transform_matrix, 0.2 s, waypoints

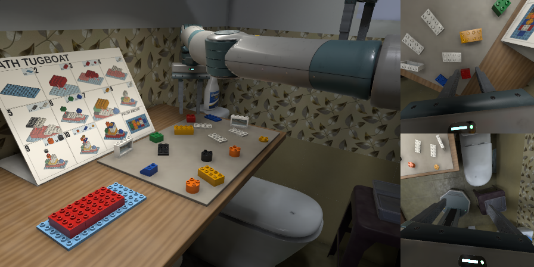R 407 -170 322, 0 0 -100, 0 -100 0, 128. L 798 141 56, -1 0 -100, 60 80 -1, 49. Camera 32 829 385, 66 -65 -38, -68 -73 5
right matrix: 1.000 0.000 -0.002 0.407 0.000 -1.000 0.000 -0.170 -0.002 0.000 -1.000 0.322; gripper: 0.128
left matrix: -0.804 0.595 -0.013 0.798 0.595 0.804 0.003 0.141 0.012 -0.005 -1.000 0.056; gripper: 0.049

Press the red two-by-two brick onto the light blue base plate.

right matrix: 1.000 0.000 -0.001 0.407 0.000 -1.000 0.000 -0.169 -0.001 0.000 -1.000 0.322
left matrix: -0.806 0.592 0.000 0.806 0.592 0.806 0.005 0.130 0.003 0.004 -1.000 0.056
